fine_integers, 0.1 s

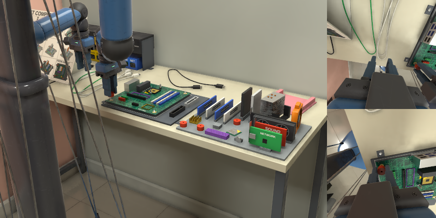R 314 55 875, 0 0 -100, 100 0 0, 23. L 350 225 935, 0 0 -100, 0 -100 0, 32. Base. Camera -798 -1001 1489, 74 53 -42, 58 -82 -3
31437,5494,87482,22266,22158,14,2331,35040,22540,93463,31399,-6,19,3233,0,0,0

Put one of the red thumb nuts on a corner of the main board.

31356,5539,87307,22266,22159,13,1572,35049,22510,93471,31417,1,-3,3273,3,-11,-2
